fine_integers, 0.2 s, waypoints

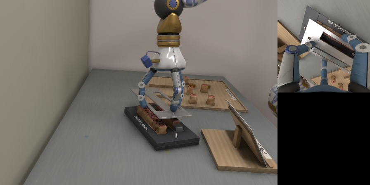R 600 221 75, -7 16 -98, 32 -93 -18, 82, tips 0 -34 147, 56 27 146, -42 27 147. Base. Camera 697 945 347, -2 -95 -32, -100 0 6
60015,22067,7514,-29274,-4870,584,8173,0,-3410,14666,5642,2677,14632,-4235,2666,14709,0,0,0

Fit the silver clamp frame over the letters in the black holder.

60092,25138,7258,-29174,-5356,486,6619,0,-3488,14625,4221,2407,14691,-2611,2367,14524,-1,15,0
